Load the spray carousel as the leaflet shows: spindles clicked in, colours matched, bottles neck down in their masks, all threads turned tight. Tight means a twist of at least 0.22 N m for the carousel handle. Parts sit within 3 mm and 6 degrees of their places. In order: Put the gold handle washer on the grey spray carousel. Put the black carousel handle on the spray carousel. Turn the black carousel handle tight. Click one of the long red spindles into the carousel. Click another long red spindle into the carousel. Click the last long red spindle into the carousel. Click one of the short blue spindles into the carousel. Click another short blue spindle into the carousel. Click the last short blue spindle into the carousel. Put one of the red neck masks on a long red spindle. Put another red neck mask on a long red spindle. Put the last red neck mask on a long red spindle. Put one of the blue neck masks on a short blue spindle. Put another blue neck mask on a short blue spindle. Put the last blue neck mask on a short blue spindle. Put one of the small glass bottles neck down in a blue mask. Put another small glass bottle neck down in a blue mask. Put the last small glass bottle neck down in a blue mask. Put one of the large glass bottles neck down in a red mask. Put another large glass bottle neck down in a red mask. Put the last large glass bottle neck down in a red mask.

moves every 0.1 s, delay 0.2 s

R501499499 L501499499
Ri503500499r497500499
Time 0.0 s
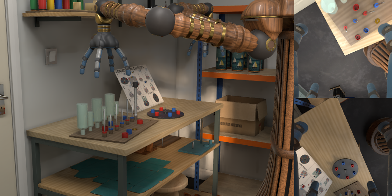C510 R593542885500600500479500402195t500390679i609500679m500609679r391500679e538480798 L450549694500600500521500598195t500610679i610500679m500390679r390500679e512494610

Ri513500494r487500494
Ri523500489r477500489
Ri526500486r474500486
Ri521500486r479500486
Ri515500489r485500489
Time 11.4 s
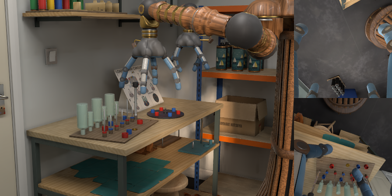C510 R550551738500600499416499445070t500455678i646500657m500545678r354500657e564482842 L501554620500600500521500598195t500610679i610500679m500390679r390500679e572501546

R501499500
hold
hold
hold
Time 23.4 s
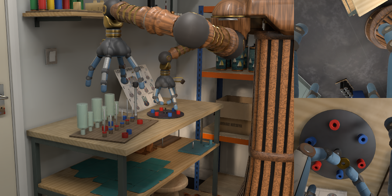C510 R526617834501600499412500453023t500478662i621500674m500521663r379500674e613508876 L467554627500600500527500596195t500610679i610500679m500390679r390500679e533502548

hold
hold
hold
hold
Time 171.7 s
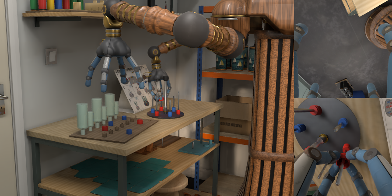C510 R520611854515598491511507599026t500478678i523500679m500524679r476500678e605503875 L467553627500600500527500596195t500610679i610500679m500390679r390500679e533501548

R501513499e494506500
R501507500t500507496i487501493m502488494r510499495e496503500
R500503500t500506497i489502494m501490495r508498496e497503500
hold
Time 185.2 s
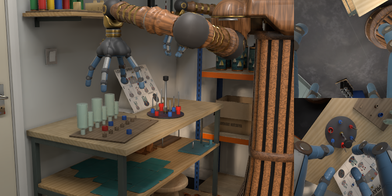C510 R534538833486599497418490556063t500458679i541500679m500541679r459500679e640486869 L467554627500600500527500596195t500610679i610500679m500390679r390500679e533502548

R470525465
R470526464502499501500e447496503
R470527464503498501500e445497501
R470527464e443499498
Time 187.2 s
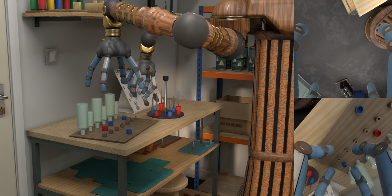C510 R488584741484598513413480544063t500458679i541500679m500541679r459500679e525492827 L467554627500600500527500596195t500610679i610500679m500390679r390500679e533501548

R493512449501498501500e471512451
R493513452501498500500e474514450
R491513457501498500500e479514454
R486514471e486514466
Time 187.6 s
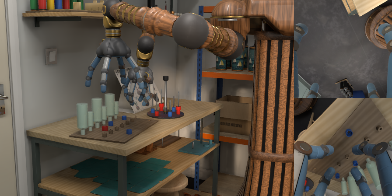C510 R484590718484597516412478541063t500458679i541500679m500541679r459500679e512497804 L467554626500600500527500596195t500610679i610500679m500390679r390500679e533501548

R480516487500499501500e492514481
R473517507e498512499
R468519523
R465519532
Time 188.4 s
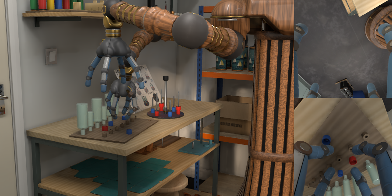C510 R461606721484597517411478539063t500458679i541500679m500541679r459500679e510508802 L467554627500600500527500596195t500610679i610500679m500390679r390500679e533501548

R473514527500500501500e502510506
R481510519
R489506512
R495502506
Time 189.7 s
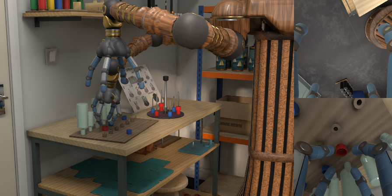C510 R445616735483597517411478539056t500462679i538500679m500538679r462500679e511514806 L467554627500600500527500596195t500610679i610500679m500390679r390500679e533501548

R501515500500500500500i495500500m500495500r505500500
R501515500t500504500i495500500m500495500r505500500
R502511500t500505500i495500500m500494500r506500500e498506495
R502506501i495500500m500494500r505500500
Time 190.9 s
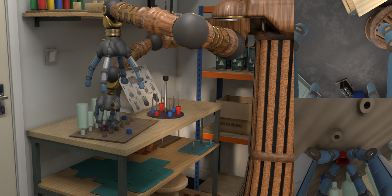C510 R445624734484597517410478539028t500475680i524500680m500524680r476500680e510519805 L467554627500600500527500596195t500610679i610500679m500390679r390500679e533502548

hold
hold
R501496501r515500492
R503491500
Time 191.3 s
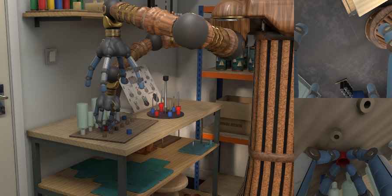C510 R445624735484597517411478539026t500476679i524500679m500522679r477500679e510519805 L467554627500600500527500596195t500610679i610500679m500390679r390500679e533502548

R509484497501500501500
R517478495502501501500
R527473492503501502500e500479499
R536472490504501502500e500477498
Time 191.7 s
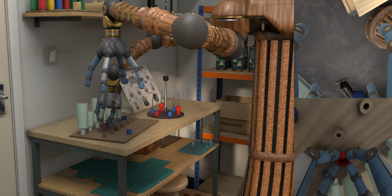C510 R448618734483597519411476539026t500476679i524500679m500522679r478500678e511515806 L467554627500600500527500596195t500610679i610500679m500390679r390500679e533502548

R540472492504503502500e501478499
R540475499504504501500e502482501
R536477512503506500500e507482512
R533479525501509500500e512484522
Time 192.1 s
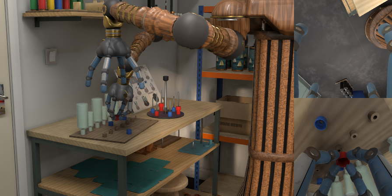C510 R464606731479595524413471541026t500476679i524500679m500522679r478500678e512505807 L467554626500600500527500596195t500610679i610500679m500390679r390500679e533501548

R529481536500511499500e517485530
R526482544499511498500e522487536
R525482547499512498500e526488539
R526482547499512498500e529488539
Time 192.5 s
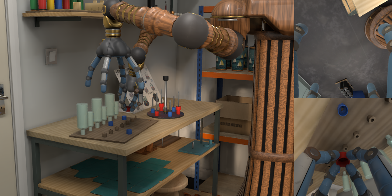C510 R477598745483595527420471552026t500476679i524500679m500522679r478500678e520497820 L467554627500600500527500596195t500610679i610500679m500390679r390500679e533501548

R525482546499512499500e532487539
R525483547499512499500e534486536
R524484548498512499500e538487536
R523484548498512499500e540489534
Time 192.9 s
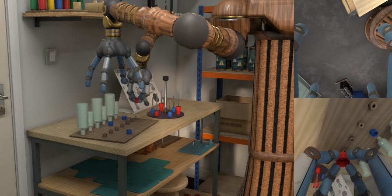C510 R488590765489596527430473566026t500476679i524500679m500522679r478500678e534491837 L467554627500600500527500596195t500610679i610500679m500390679r390500679e533501548

R523485549499512499500i485499492m499485492r514500493e542490532
R523486549499511499500e544490530
R523486549499510499500e547490528
R523487549499510499500e548491525
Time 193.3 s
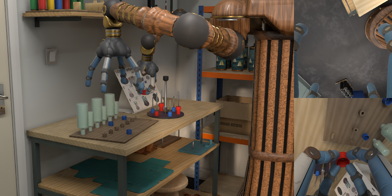C510 R497584786494596526442475578026t500476679i524500678m500522678r478500679e554485853 L467554627500600500527500596195t500610679i610500679m500390679r390500679e533502548

R523489549499509499500e550492523
R522490549499508500500e550494520
R520496545500507500500e543498516
R517504538500506500500e534502512
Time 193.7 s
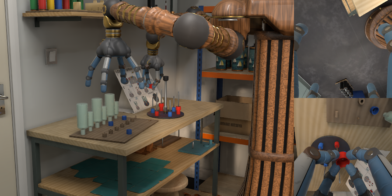C510 R507579807498597524453477586026t500476679i523500678m500522678r477500679e577482864 L467554627500600500527500596195t500610679i610500679m500390679r390500679e533502548

R512512527500504500500
R508517517500503500500
R505518508
R502514503
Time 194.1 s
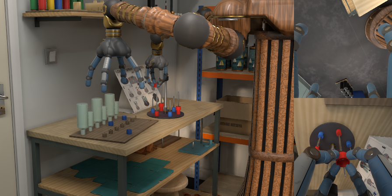C510 R512583820499597524459478589026t500476679i523500678m500522678r477500679e589484868 L467553627500600500527500596195t500610679i610500679m500390679r390500679e533502548

R501507500
hold
hold
hold
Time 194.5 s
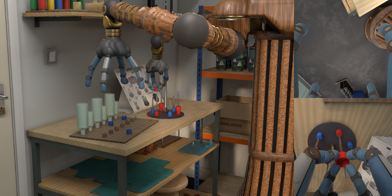C510 R512588821499597524460478589026t500476679i523500678m500522678r477500679e588487869 L467554627500600500527500596195t500610679i610500679m500390679r390500679e533502548

R501501500
R502503500
R502505500
R502507500
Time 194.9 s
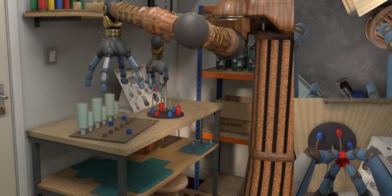C510 R513588821499597524460478589026t500476679i523500678m500522678r477500679e588487869 L467554627500600500527500596195t500610679i610500679m500390679r390500679e533502548

R501513499e493506500
R501519500
R501524500m499486493
R501529500
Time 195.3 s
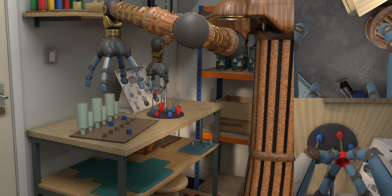C510 R513594820499597524460478589026t500476679i523500678m500522678r477500679e586490869 L467553627500600500527500596195t500610679i610500679m500390679r390500679e533501548

R501532500e490521501
R502532500e490520500
R502529500
R502526500
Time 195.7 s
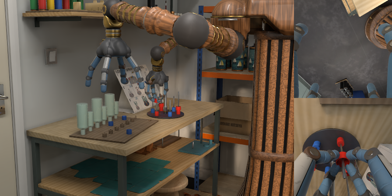C510 R513608820500597524460478589026t500476679i523500678m500522678r477500679e583499870 L467554627500600500527500596195t500610679i610500679m500390679r390500679e533502548

R501519500
R501513500
R501508500
R501504500
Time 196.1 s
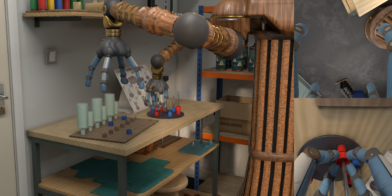C510 R513617820499597524460478589026t500476679i523500678m500522678r477500679e581506870 L467554627500600500527500596195t500610679i610500679m500390679r390500679e533502548

R501501500
hold
hold
R501496500t500505498i492499497m499493497r507500497
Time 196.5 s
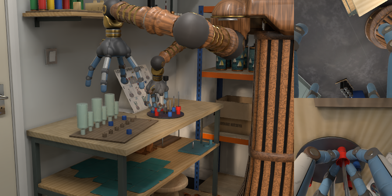C510 R513618820499597524460478589026t500476679i523500678m500522678r477500679e581507871 L467554627500600500527500596195t500610679i610500679m500390679r390500679e533502548

R501491500t500499500i499500500m500499500r501500500e499492499
R501483500i501500500m500501500r499500500e499486498
R501475500t500499499i501500499m500502499r499500499e503483499
R501468500t500499499i502500499m500502499r498500499e504480498
R501466500t500497500i503500500m500503500r498500500e505478498
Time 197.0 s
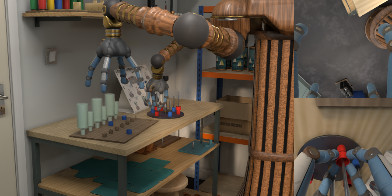C510 R513613820499597524460478589030t500474679i525500679m500523679r476499679e582502870 L467554627500600500527500596195t500610679i610500679m500390679r390500679e533501548

R501464500t500492500i509500500m500510500r490500500e505478497
R500466498t500488500i512500500m500514500r487500500e504479497
R498472491t500491500i510500500
R495480482
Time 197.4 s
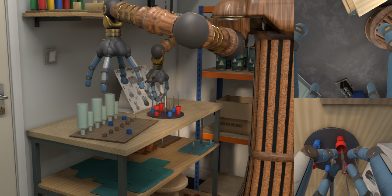C510 R513598820499597524460478589041t500468679i530500678m500529678r470499679e586492869 L467554627500600500527500596195t500610679i610500679m500390679r390500679e533502548

R490491470499499499500m500503501
R486500461498498499500e460505487
R485506455498498499500e454509484
R484509451497497499500e453514482
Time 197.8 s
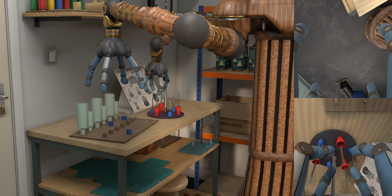C510 R509591810499597523459479589058t500461679i538500678m500539679r462499679e575490866 L467553627500600500527500596195t500610679i610500679m500390679r390500679e533502548

R484511450496496498500e454518481
R483512452495495498500e456517478
R483513452495495499500
R483513452495495499500
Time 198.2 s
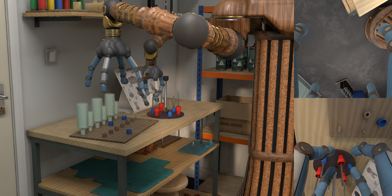C510 R502595788501598519454484587058t500461679i538500679m500539679r462499679e555496857 L467554627500600500527500596195t500610679i610500679m500390679r390500679e533501548

R483513452495495498500
R482513453495495498500e464520472
R482513452495494498500e466518471
R483512452494494498500e469519470
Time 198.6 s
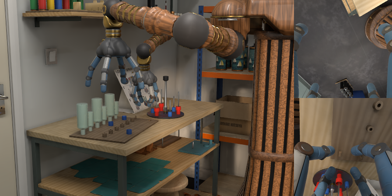C510 R494601767503599512447491584058t500461679i538500679m500539679r462499679e538505845 L467554627500600500527500596195t500610679i610500679m500390679r390500679e533501548

R483513453494495498500e471520469
R483513453495495499500e471521465
R482513452495495499500e473521464
R482513453496495499500e475519463
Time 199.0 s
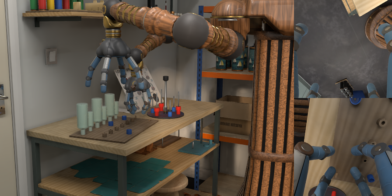C510 R486607745507600505440500580058t500461679i538500679m500539679r462499679e524513830 L467553626500600500527500596195t500610679i610500679m500390679r390500679e533501548

R484511458497496499500e479518465
R487508465497497499500e483513469
R492506476497498500500
R495504486498499500500
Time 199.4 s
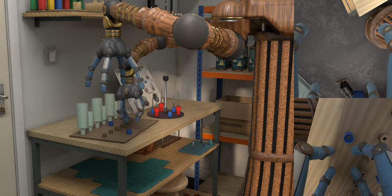C510 R478613725510599501435506576058t500461679i538500679m500539679r462499679e515520815 L467553626500600500527500596195t500610679i610500679m500390679r390500679e533501548

R498500494
hold
R501500500
hold
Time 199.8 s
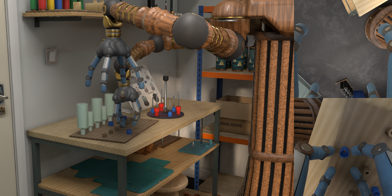C510 R476615719511599500434508575058t500461679i538500679m500539679r462499679e513522811 L467554627500600500527500596195t500610679i610500679m500390679r390500679e533502548

Rt500502500i498500500m500497499r502501500
R501502501t500505500i496500500m500494500r504501500
R502506501r504500500
R502511501t500505500i496500500m500495500r504500500
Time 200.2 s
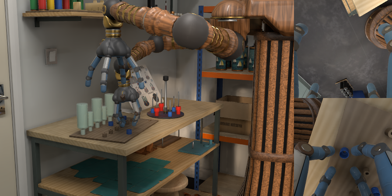C510 R476615719511599499434508575054t500463679i537500679m500537679r463500679e513522811 L467554626500600500527500596195t500610679i610500679m500390679r390500679e533502548

R501514500t500505500i496500500m500494500r504500500
R501516500i496500500m500495500r504500500
R501515500t500505500i496500500m500495500r505500500e499506496
R502511501t500504500i496500500m500494500r505500500e499505496
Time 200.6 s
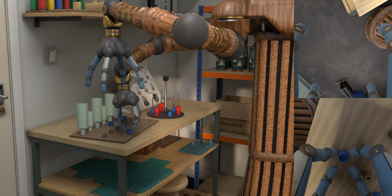C510 R476621719511599499434508575041t500470679i532500679m500530679r468500679e513526811 L467554627500600500527500596195t500610679i610500679m500390679r390500679e533502548

R501506501t500505500i496500500m500494500r505500500
R501503501500500501500t500505500i495500500m500494500r505500500
R501500501t500505500i495500500m500494499r505500500
Rt500505500i495500500m500494499r505500500
